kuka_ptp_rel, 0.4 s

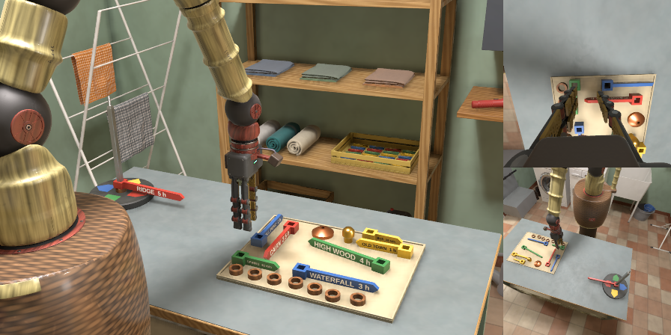R joints 33 27 42 87 1 24 -108, 486 -288 937, 0 1 -100, 96 -28 0, 42. Torso joints 402. Base. Camera -784 -541 1619, 90 17 -39, 17 -99 -4

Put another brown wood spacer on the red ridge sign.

PTP_REL {A1 11.42, A2 0.21, A3 -0.15, A4 -0.18, A5 0.19, A6 0.28, A7 -11.09}
GRIP(45.1)
